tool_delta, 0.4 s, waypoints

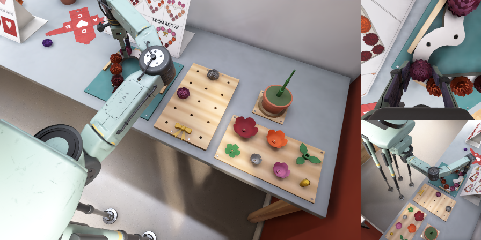R -258 721 770, 0 100 0, 14 0 -99, 50. Base. Camera 1590, -1 87 49, 100 1 0

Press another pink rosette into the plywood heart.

R501499513500500500494 B500500500
